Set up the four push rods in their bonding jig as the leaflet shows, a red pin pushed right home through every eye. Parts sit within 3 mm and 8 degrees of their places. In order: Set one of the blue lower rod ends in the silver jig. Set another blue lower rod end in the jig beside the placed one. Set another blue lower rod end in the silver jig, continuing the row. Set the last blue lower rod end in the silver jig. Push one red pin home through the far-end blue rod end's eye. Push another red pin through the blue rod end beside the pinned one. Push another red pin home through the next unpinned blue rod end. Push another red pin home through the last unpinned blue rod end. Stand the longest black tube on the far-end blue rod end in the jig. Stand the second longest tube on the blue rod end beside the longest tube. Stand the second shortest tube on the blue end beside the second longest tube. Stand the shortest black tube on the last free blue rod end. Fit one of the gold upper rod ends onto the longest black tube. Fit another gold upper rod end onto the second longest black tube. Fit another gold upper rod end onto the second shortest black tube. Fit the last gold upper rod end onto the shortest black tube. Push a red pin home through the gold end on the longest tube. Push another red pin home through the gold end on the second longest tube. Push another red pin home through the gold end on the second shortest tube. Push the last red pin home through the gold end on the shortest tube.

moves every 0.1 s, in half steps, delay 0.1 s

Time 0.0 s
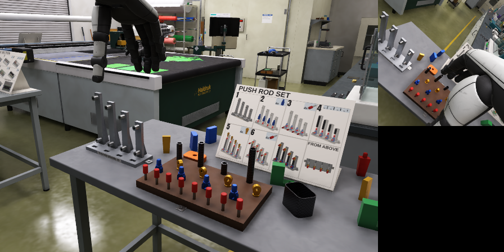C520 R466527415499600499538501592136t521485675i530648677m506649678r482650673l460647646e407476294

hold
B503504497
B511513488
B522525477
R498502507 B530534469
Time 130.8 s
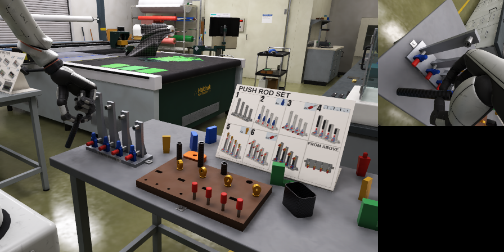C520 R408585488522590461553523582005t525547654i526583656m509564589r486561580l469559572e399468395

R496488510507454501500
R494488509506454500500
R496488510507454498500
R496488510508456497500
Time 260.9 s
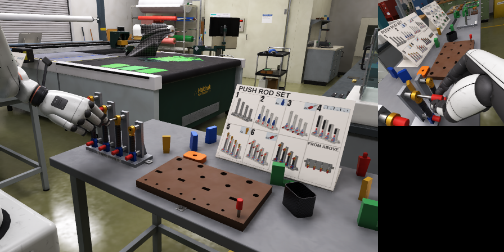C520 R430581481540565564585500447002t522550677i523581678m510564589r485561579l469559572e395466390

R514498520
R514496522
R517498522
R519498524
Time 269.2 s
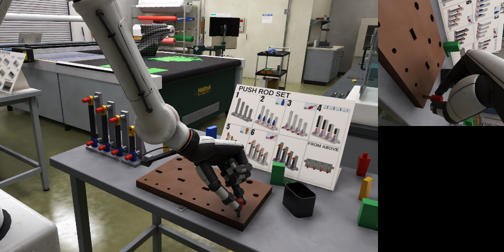C520 R536605407554577465553501585002t521548677i523579678m509562593r486558582l470558574e443464369

R499458499
R499458499t502514496m500502498r500502499l500501499
R499454499
R499454499
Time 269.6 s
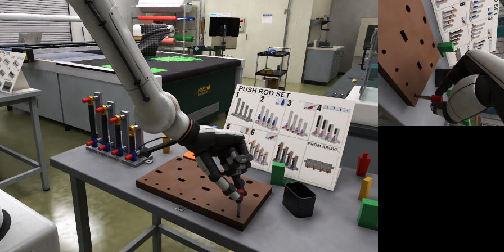C520 R536598407554577465553501585002t520548677i523579678m509563590r486560580l469559573e438460365

R499470499
hold
hold
hold
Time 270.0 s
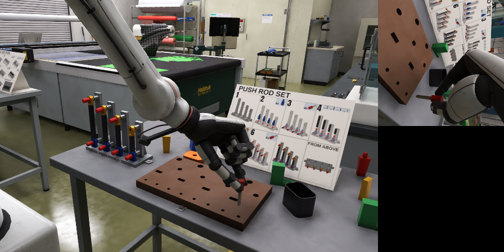C520 R536592407554577465553501585003t521548677i523579678m509564589r486560580l469560572e433458362

R492488503510508501500
R483478509520516503500
R472470515528522505500
R463470518533526507500
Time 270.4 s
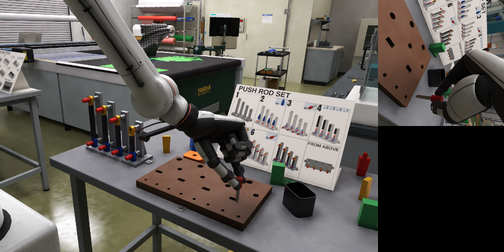C520 R535590408551580468558496581003t521548677i523579678m509564589r486560580l469560572e431457361

R459474519535526509500
R458482520537526511500
R454488522536528512500
R449494523534528514500t503515496r499501499
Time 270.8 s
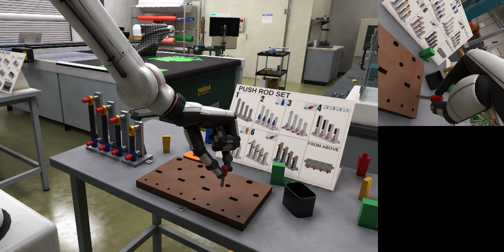C520 R526585413540590481574480565003t521548677i523579678m509564589r486560580l469560572e423455357

R447496526534526514500
R445498525534526514500
R445498528534526516500
R445502533534526516500
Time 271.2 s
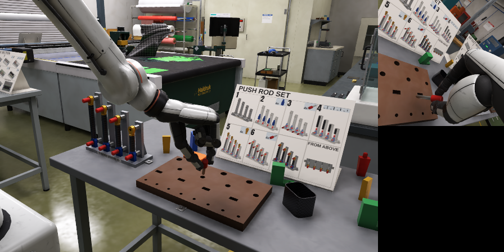C520 R513584420529596499587474541003t521548677i523579678m509564589r485561579l469560572e417454354

R447502540534526516500
R445502545534526516500
R443500553534526516500
R437500559533526515500
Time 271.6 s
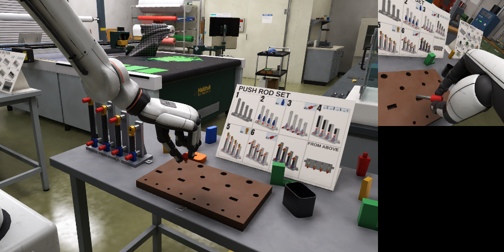C520 R501584429520596520596477515003t521548677i523579678m509564589r485561579l469560572e414454353

R427502563533526515500
R418504565533526515500
R408504561531524514500
R400504554530522512500
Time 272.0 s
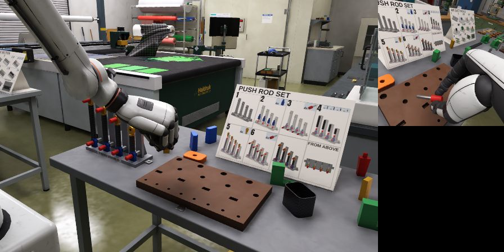C520 R485584444516590540599487490003t521548677i523579678m509564589r485561579l469560572e413454356

R393504541527520510500
R392504531524520507500
R393504521523518502500
R400506517523516500500
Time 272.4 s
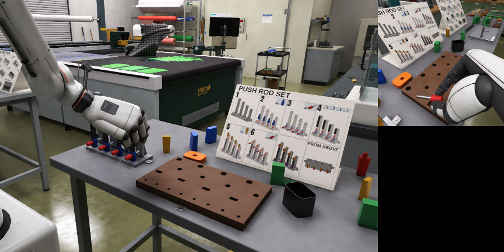C520 R463584454521581555595496470003t521548677i523579678m509564589r485561579l469560572e410455362

R417510525521518498500t504515496i502487496
R435514538518520495500
R460516547517520494500
R481516551515520496500
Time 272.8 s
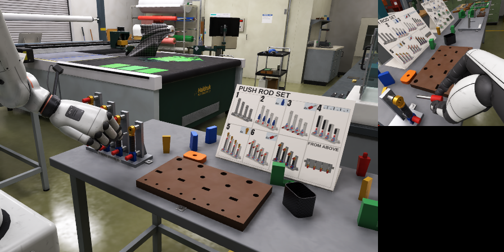C520 R445585459533571563589498455003t521548677i523580679m509564589r485561579l469560572e403458375

R499512544510512498500
R508506530503504500500
R509500514
hold
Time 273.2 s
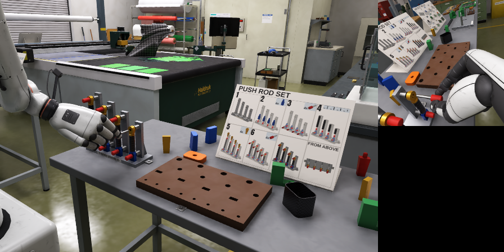C520 R443588469542565564584499445003t522549677i523580679m509564589r485561579l469560572e399464388

hold
hold
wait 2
R504498496
hold
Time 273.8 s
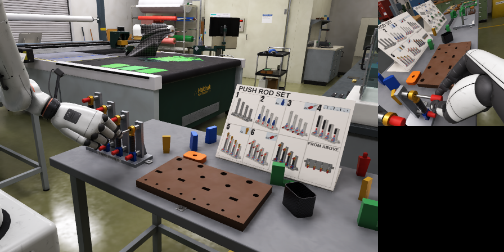C520 R444588470541565564584500446003t522549677i523580679m509564589r485561579l469560572e399464388

hold
hold
R501498499501496499500
R503498500501494499500
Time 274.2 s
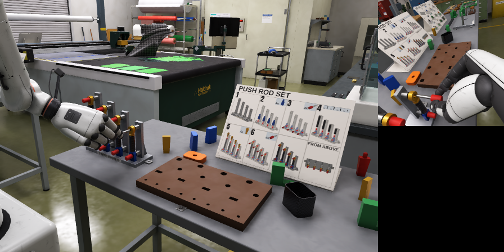C520 R444588469541565564584500446003t522549677i523580679m509564589r485561579l469560572e400464387

R506498500
R506498500
R506498506
R509498511t501514496i502485495
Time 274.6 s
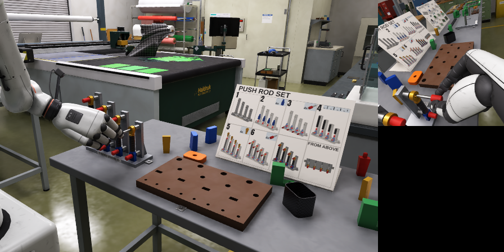C520 R445588470540565565586499448003t522549677i523580679m509564589r485561579l469560572e400464387

R512500514
R513500515
R514498520
R517498522
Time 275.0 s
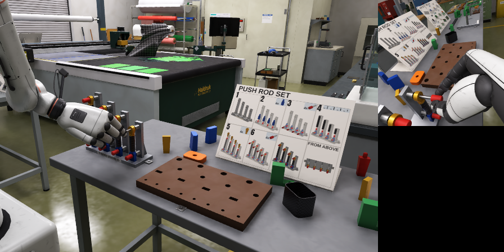C520 R447588473540565565586499448002t521549677i523580679m509564589r485561579l469560572e401465389

R519498524
R519498524
R516496518
R510496513
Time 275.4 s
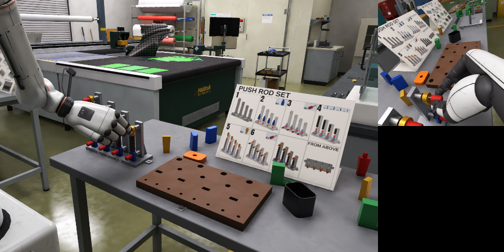C520 R450588479540565565586499448002t521549677i523580679m509564589r485561579l469560572e402466392

R506498506
hold
R498498493
R496498490
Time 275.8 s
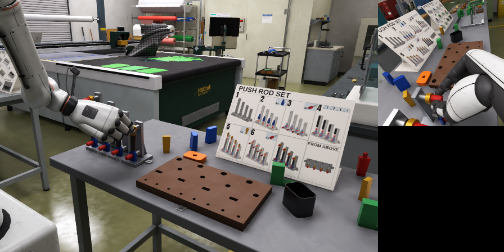C520 R452588481540565565586499448002t521549677i523580679m509564589r485561579l469560572e403467393

R497498492
hold
hold
Rt502510497i502489496
Rt501503499i501496499
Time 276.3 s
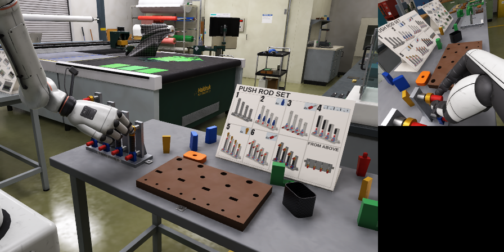C520 R451588480540565565586499448002t521549677i523580679m509564589r485561579l469560572e403467392

Rt500499500i500501500
Rt500499500i500502500
Rt500499500i499502500
Rt500498500i499502500
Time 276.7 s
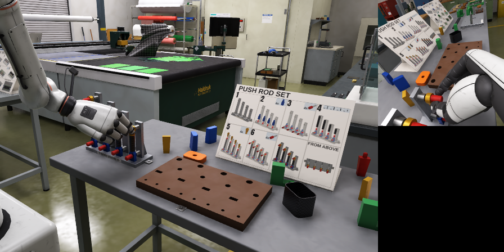C520 R451588480540565565586499448005t521547677i523582679m509564589r485561579l469560572e403467393

Rt500495500i499507500m500499502r500499502l500499502
R496490487m500498504r500498503l501498503
R485476472t500492500i499510500m500497506r500499505l500499504
R471464461t500488500i499512499m499499510r501496506l501498507
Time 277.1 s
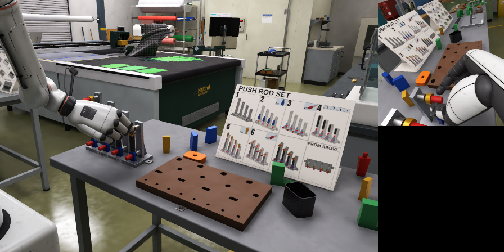C520 R451587479540565565586499448012t521542677i522588679m510563591r485559581l468559574e403466392

R461460460t500485500i499515499r500498508l501499505
R446462472t500488500i500513500m499500506r500499506l500500504
R428466488t500494500i500508500m500500503r500501505l500500502
R412472504t500499500i500503500m500500503r500500503l500500502
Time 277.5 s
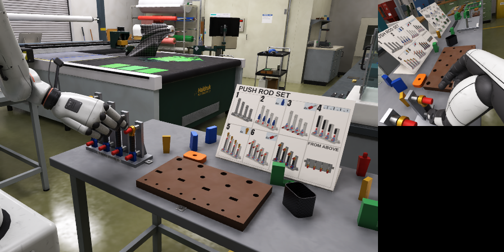C520 R442579472540564565586500448035t521527677i521604678m509562601r486557590l469557580e400461382

R405476514m500500503r500500502
R405478517r500500501l501499502
R405478517
R405476517r500500501
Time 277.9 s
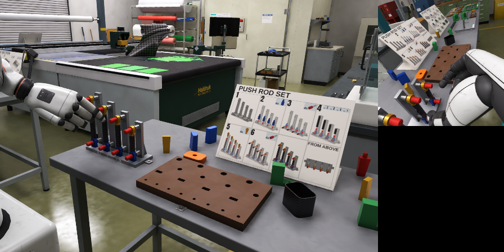C520 R422574474540564565585499448037t521526677i521607678m509561605r486557593l469557583e394462381

R410478515l501499501
R420480514
R437484511501498501500
R460490506
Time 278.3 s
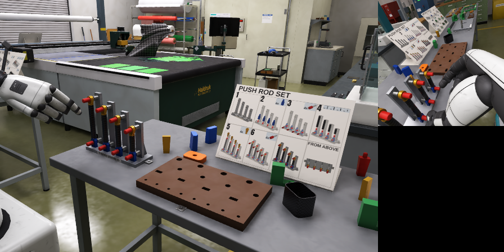C520 R402569477541564565585499448037t521526677i521607678m509561605r486557594l470555584e386464383

R483496503
hold
hold
hold
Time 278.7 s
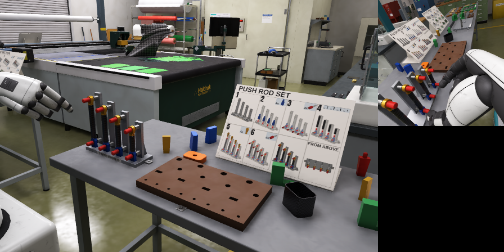C520 R397568478540564565586499448037t521526677i521607678m509561605r486557594l470555584e384465383

hold
hold
hold
hold
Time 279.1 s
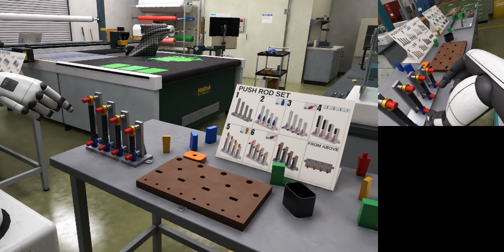C520 R397568478540564565586500448037t521526677i521607678m509561605r486557594l470555584e384465383

hold
hold
hold
hold
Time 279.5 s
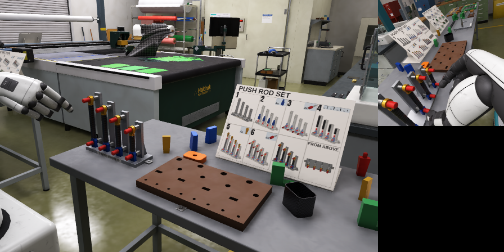C520 R397568478540564565586500449037t521526677i521607678m509561605r486557594l470555584e384465383

done
